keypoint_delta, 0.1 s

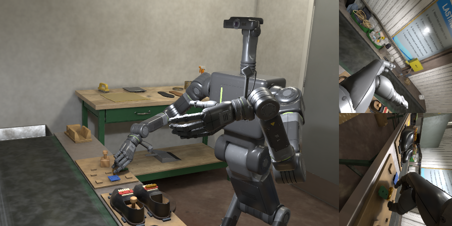R -220 653 1568, -70 68 -21, 27 -2 -96, 28, tips 15 17 124, 15 76 125, 6 44 74, -10 40 65, -21 39 59. L 51 243 1004, -83 12 54, 49 -29 82, 96, tips 15 12 123, 21 -106 124, 4 -106 125, -13 -107 122, -28 -104 102. Base. Camera 688, 1 24 97, 100 -4 0

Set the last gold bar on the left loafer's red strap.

R500506500499500505501500497t500498500i500502500m500500501r500501501l500500501 L500500500 B500500500
